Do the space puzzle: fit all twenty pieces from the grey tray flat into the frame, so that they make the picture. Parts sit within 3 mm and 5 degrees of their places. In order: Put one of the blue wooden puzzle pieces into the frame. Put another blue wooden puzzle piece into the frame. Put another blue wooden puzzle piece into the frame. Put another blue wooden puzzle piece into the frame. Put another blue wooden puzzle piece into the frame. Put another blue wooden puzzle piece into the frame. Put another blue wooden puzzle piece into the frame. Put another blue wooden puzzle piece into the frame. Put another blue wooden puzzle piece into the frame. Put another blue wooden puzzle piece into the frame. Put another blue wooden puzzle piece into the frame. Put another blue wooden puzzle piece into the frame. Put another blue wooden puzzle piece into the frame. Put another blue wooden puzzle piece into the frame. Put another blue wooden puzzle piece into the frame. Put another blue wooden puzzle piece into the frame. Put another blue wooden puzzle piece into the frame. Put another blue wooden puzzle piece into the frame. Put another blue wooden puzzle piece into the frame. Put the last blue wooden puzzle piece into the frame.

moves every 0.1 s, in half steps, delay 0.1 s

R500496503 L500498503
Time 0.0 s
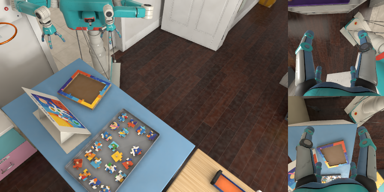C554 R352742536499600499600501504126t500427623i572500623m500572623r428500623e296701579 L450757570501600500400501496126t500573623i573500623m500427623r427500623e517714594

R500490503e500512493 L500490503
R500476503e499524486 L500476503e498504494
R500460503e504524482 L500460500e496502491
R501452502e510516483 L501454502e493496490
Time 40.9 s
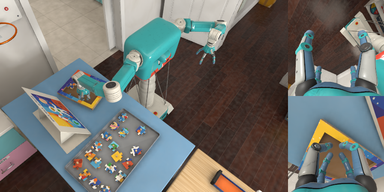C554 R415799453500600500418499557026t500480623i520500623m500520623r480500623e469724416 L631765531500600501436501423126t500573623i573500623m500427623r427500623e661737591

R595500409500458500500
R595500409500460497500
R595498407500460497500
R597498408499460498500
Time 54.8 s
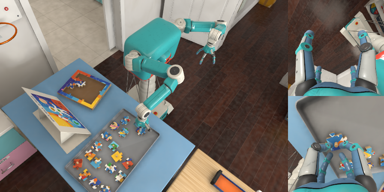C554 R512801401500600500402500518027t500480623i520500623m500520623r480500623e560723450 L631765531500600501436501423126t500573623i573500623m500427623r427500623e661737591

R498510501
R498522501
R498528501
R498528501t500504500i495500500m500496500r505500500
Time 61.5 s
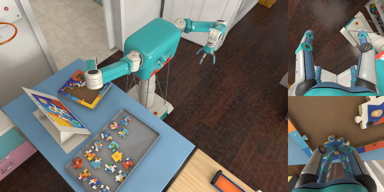C554 R424804497500600500499500600007t500492623i509500624m500512624r490500624e442720433 L631765531500600501436501423126t500573623i573500623m500427623r427500623e661737591

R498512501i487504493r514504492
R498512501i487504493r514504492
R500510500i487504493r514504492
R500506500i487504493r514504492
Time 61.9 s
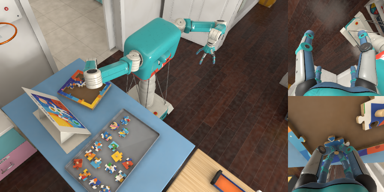C554 R424807497500600500499500600007t500492623i510500624m500512624r490500624e441721435 L631765531500600501436501423126t500573623i573500623m500427623r427500623e661737591

Ri487504493r513504492
Rt500505498i487504493r513504493
Ri487504493r513504493
Rt500503498i490503495m500488494r510503495
R500500500t500501499i497501498m500496498r504501498
R500498500t500499500i501500500m500501500r499500500
Rt500498500i502500500m500502500r498500500
Rt500497500i503500500m500503500r497500500
R500496500t500496500i504500500m500504500r496500500
R500492500t500491500i510500499m500509499r490500499
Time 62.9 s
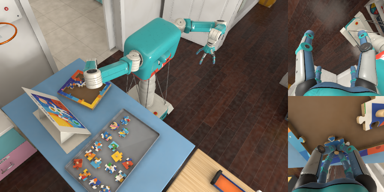C554 R424808497500600500499500600011t500490623i512500624m500515624r488500624e441721435 L631765531500600501436501423126t500573623i573500623m500427623r427500623e661737591

R498486501i508500499m500506499r493500499
R498480501m500503500r495500500
R498472501i502500500
R500466500m500499500
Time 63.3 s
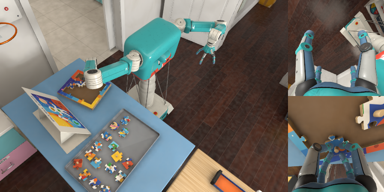C554 R424805497500600500499500600026t500481623i520500623m500521623r481500623e442720434 L631765531500600501436501423126t500573623i573500623m500427623r427500623e661737591

R499468491
R495476476
R490486455
R488494435
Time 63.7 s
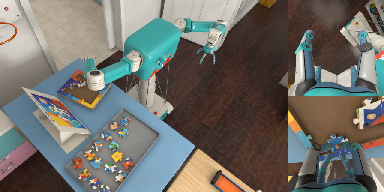C554 R423799495500600500499500600026t500481623i520500623m500520623r480500623e446720431 L631765531500600501436501423126t500573623i573500623m500427623r427500623e661737591

R486498412
R488500395e581504454
R496500385
R502500380
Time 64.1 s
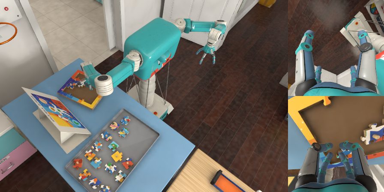C554 R420799477500600500499500600026t500481623i520500623m500520623r480500623e460720421 L631765531500600501436501423126t500573623i573500623m500427623r427500623e661737591

R516498378
R531498382
R549500391
R566500400
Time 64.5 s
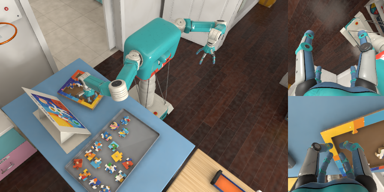C554 R423799451500600501499499600026t500481623i520500623m500520623r480500623e481719414 L631765531500600501436501423126t500573623i573500623m500427623r427500623e661737591

R584498415
R599498432
R609498449
R614500463
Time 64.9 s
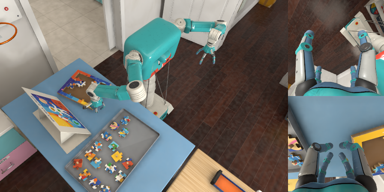C554 R440799432499600501499499600026t500481623i520500623m500520623r480500623e506719414 L631765531500600501436501423126t500573623i573500623m500427623r427500623e661737591

R613500475
R608500486
R595502495
R579504500
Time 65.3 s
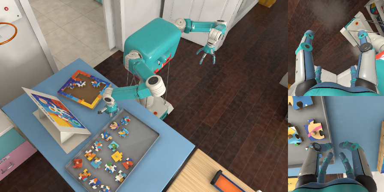C554 R465799425499600501499499600026t500481623i520500623m500520623r480500623e531717424 L631765531500600501436501423126t500573623i573500623m500427623r427500623e661737591

R558506502
R541506502
R524506502
R511504502
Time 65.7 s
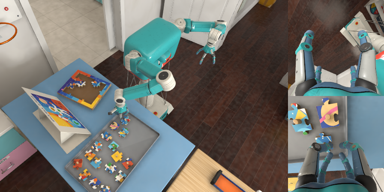C554 R478801425499600500499500600026t500481623i520500623m500520623r480500623e544716433 L631765531500600501436501423126t500573623i573500623m500427623r427500623e661737591

R503502500
R500500500
hold
hold
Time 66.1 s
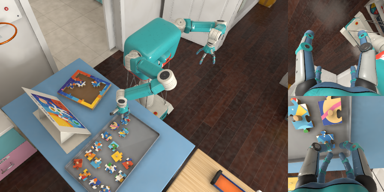C554 R480802425500600500499500600026t500481623i520500623m500520623r480500623e545717434 L631765531500600501436501423126t500573623i573500623m500427623r427500623e661737591

R509502471
R517506448
R523506466
R520504500
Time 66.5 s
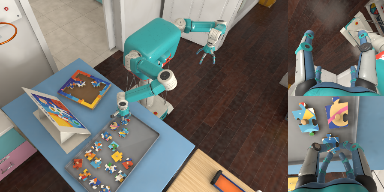C554 R482802419500600500499500600026t500481623i520500623m500520623r480500623e546718434 L631765531500600501436501423126t500573623i573500623m500427623r427500623e661737591

R513512511
R504522505
R498524501
R498518501t500503500i496500500m500496500r505500500
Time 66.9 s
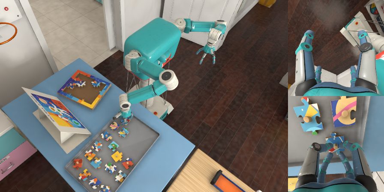C554 R485806419500600501499499600026t500481623i520500623m500520623r480500623e548720435 L631765531500600501436501423126t500573623i573500623m500427623r427500623e661737591

R498510501t500504500m500495500r506500500
R500506500t500504500i495500500
Rt500504500i495500500m500495500r506500499
R498498501t500504500i495500500m500495500r506500499
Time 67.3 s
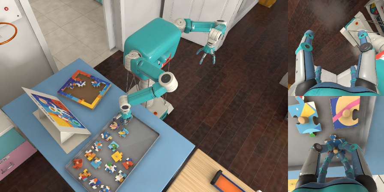C554 R485809419500600500499500600019t500484623i517500623m500516623r484500624e547722434 L631765531500600501436501423126t500573623i573500623m500427623r427500623e661737591

Rt500504500i495500500m500495500r506500500
Rt500504500i495500500m500495500r505500500
Rt500504500i495500500m500495500r503500500
Rt500499500i500500499r500500499
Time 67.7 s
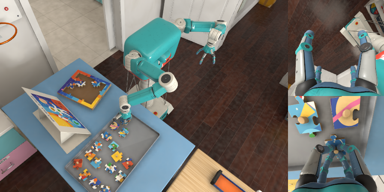C554 R485809419500600500499500600010t500488623i512500624m500511624r489500624e547722434 L631765531500600501436501423126t500573623i573500623m500427623r427500623e661737591

Rt500503498i494500497m500494497r507500497
R500490500t500507496i489500494m500490494r512500494
R500478500t500509495i487500493m500489493r514500493
R498462501r512500493
R497452502
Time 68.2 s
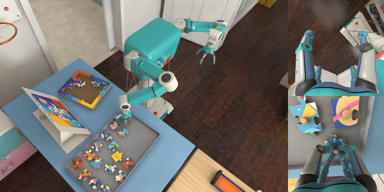C554 R485807419500600500499500600007t500488623i511500623m500509623r491500623e548721435 L631765531500600501436501423126t500573623i573500623m500427623r427500623e661737591

R490450500500502500500
R476456498500508500500
R453466497500516500500
R432476497500522500500
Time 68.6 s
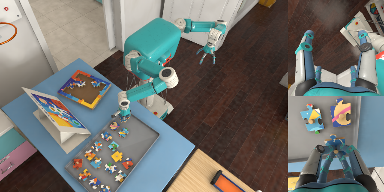C554 R483797419500600500502500600007t500489623i511500623m500509623r491500623e547715436 L631765531500600501436501423126t500573623i573500623m500427623r427500623e661737591

R410486498500530500500
R394494503500536500500
R383498513500540500500e394506436
R380498522500542500500
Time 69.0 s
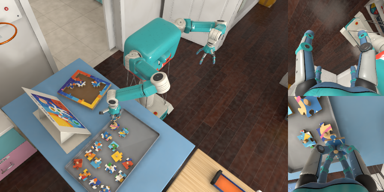C554 R465795419500600501523499597007t500489623i511500623m500509623r491500623e532715425 L631765531500600501436501423126t500573623i573500623m500427623r427500623e661737591

R382498535498544501500i488499493r511499494
R387496549498544501500
R398496564498542501500i488499493r511499494
R408496578500542500500i488499494r511499494
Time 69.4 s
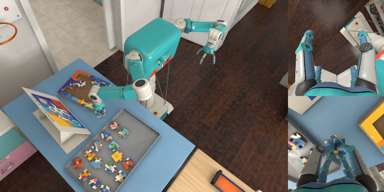C554 R440795427500600500553500585007t500489623i511500623m500509623r491500623e507717415 L631765531500600501436501423126t500573623i573500623m500427623r427500623e661738591

R422498593500542500500i488499494r511499494
R434498604501542502500i488499494r511498494
R450496612500542503500i488498494r511498494
R464496617498542501500i488498494r511498494
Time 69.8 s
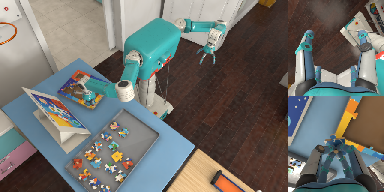C554 R423795446500600500577499564007t500489623i511500623m500509623r491500623e484719414 L631765531500600501436501423126t500573623i573500623m500427623r427500623e661738591

R477498615500540500500i488498493r511498494
R486500611500540500500i488498493r511498494
R493502596501534502500i488498493m501490494r511498494
R500506582501528502500i488498494m501490494r511498494
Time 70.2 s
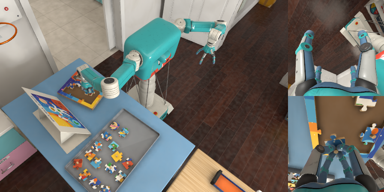C554 R418795470500600500592500538007t500489623i511500623m500509623r491500623e464719419 L631765531500600501436501423126t500573623i573500623m500427623r427500623e661738591

R502506560500520500500i488498494m501490494r511498494
R500508544502514499500i488498494r511498494
R499508526502508499500i488498494m501490495r511498495
R501506514500506500500t500508496i488498494m501490495r511498495
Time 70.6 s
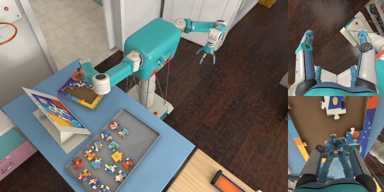C554 R418797484500600500597500523007t500489623i511500623m500509623r491500623e453719425 L631765531500600501436501423126t500573623i573500623m500427623r427500623e661738591

R499506506i488498494m501491495r511498495
R500508503i488498494m501490495r511498494
R500506500i488498494m501490495r511498494
R500506500i488498494m501490495r511498494
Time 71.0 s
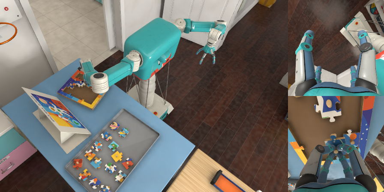C554 R418799486500600500598500520007t500489623i511500623m500509623r491500623e451720427 L631765531500600501436501423126t500573623i573500623m500427623r427500623e661738591

R500504500i488498494m501490495r511498494
R500502500i488498494m501490495r511498494
Ri488498494m501491495r511498494
Ri488498494m501491495r511497494
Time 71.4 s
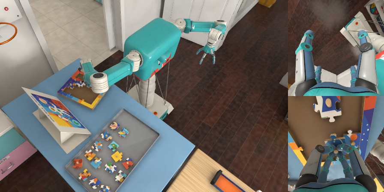C554 R418800486500600500598500520007t500489623i511500623m500509623r491500623e451720427 L631765531500600501436501423126t500573623i573500623m500427623r427500623e661738591

Ri488497494m501491495r511497494
Ri488497494m501491495r511497494
R497500500i488497494m501491495r511497494
R499506498i487497494m501491495r511497494
R500512497i487497494m501491495r511497494
R502516499i487497494m501491495r511497494
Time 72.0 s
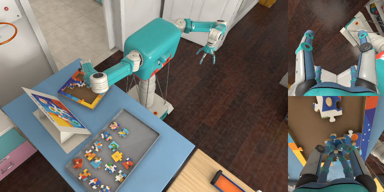C554 R418801486500600500598500520007t500489623i511500623m500509623r491500623e450720427 L631765531500600501436501423126t500573623i573500623m500427623r427500623e661738591

R500514500i488497494m501491495r511497494
R500512500t500509495i488497493m501491495r511497494
R498512501i488497493m501491495r511497494
R498512501i488497493m501491495r511497494
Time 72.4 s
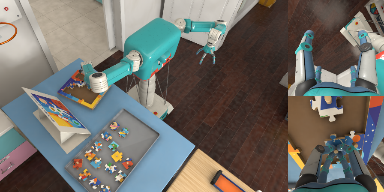C554 R418804486500600500598500520007t500489623i511500623m500509623r491500623e450720428 L631765531500600501436501423126t500573623i573500623m500427623r427500623e661738591

R500512500t500508496i488497494m501491495r511497494
R500512500i488497494m501491495r511497494
R500510500i488497494m501491495r511497494
R498506501i488497494m501491495r511497494
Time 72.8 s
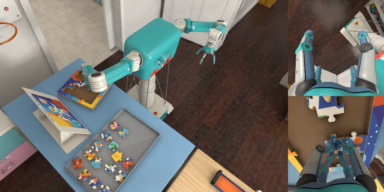C554 R418808485500600500598500520007t500489623i511500623m500509623r491500623e448720429 L631765531500600501436501423126t500573623i573500623m500427623r427500623e661738591

Ri488497494m501491495r511497494
Ri488497494m501491495r511497494
Ri488497493m501492495r510497494
Rt500506497i491498496m501494497r508498496
Rt500502499i497499499m500498499r503499499
R498500501t500499500i501500500m500501500r499500500
R498498501t500498500i502500500m500502500r498500500
Rt500497500i504500500m500503500r497500500
R500496503t500496500i504500500m500504500r496500500
R501494502t500493500i508500500m500508500r489500500
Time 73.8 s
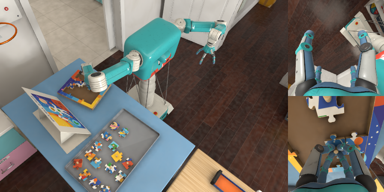C554 R418808486500600500598500520011t500487623i513500623m500512623r489500623e448720429 L631765531500600501436501423126t500573623i573500623m500427623r427500623e661738591

R500486500t500495500i506500500r491500500
R500478500i504500500r494500500
R500472500
R499468498
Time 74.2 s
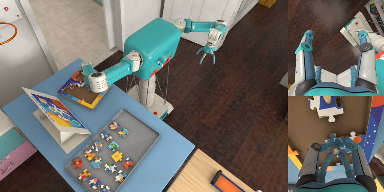C554 R418805486500600500598500520024t500481623i520500623m500518623r480500623e449720428 L631765531500600501436501423126t500573623i573500623m500427623r427500623e661738591

R500468490500496500500m500501500
R502472476500492500500
R504484455500486500500
R508494433500480500500
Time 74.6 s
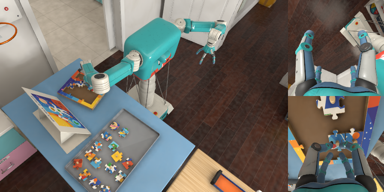C554 R419799483500600500597500523026t500481623i520500623m500520623r480500623e454719425 L631765531500600501436501423126t500573623i573500623m500427623r427500623e661737591

R513500409500474500500
R519500390499468498500
R528498381500464497500
R535498381500462500500
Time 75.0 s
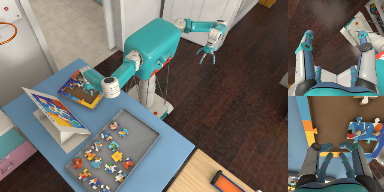C554 R421799464500600500591500541026t500481623i520500623m500520623r480500623e470718418 L631765531500600501436501423126t500573623i573500623m500427623r427500623e661738591

R542500381500462500500
R552500384500462500500e605502491
R561500390499464498500
R567498395499464498500
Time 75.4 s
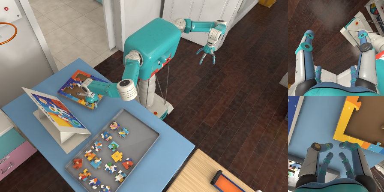C554 R430799439500600501576500565026t500481623i520500623m500520623r480500623e492717414 L631765531500600501436501423126t500573623i573500623m500427623r427500623e661737591

R576498401499462498500
R585498406500462500500
R595500417500462500500
R601500425499462498500e585494532
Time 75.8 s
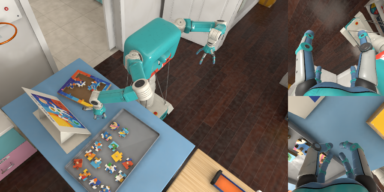C554 R446799416500600501555499583026t500481623i520500623m500520623r480500623e513717416 L631765531500600501436501423126t500573623i573500623m500427623r427500623e661737591

R602500436499464498500e575494535
R600500448499466498500e571496537
R591502462500470500500e560498536
R576502472500476500500
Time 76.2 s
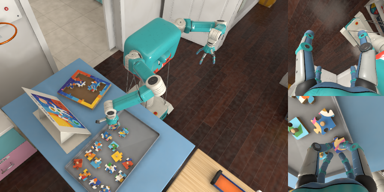C554 R468799402500600500531500595026t500481623i520500623m500520623r480500623e530717424 L631765531500600501436501423126t500573623i573500623m500427623r427500623e661737591

R558502481499482498500
R541504488499486498500
R525504494
R512504496500496500500
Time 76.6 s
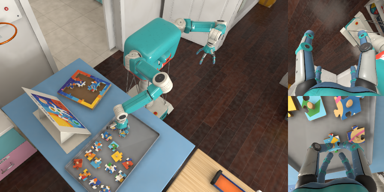C554 R481800397500600500516500599026t500481623i520500623m500520623r480500623e539717429 L631765531500600501436501423126t500573623i573500623m500427623r427500623e661737591

hold
R500498500
hold
hold
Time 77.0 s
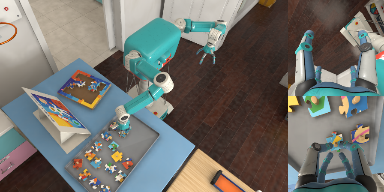C554 R483801396500600500515500599026t500481623i520500623m500520623r480500623e540718429 L631765531500600501436501423126t500573623i573500623m500427623r427500623e661737591

R498510504
R498522504
R498528504
R498526501t500504500i496500500m500496500r504500500
